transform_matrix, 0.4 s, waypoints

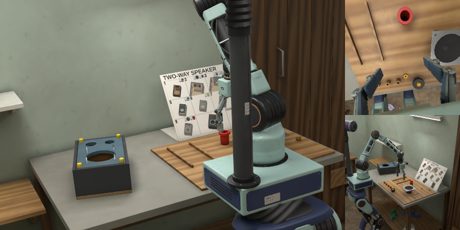R 433 -150 138, 0 0 -100, 8 -100 0, 114. Base. Camera -1165 812 796, 87 -39 -31, -43 -90 -7
matrix: 0.997 0.076 0.001 0.433 0.076 -0.997 0.001 -0.150 0.002 -0.001 -1.000 0.138; gripper: 0.114
base: 0.000 0.000 0.000

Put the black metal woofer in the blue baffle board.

matrix: 0.998 -0.064 0.000 0.439 -0.064 -0.998 0.000 -0.260 0.000 0.000 -1.000 0.123; gripper: 0.130
